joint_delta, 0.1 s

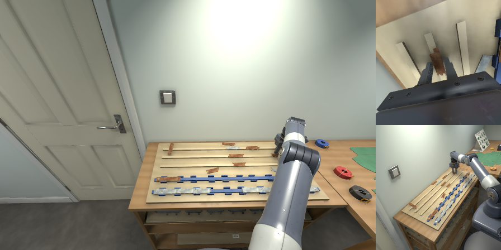R joints 29 74 20 0 86 54, 651 -327 35, -1 0 -100, -99 -12 1, 31. Torso joints 483. Base. Camera 29 161 674, 80 8 -59, 10 -99 0

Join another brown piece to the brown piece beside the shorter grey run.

R501497508503492498485
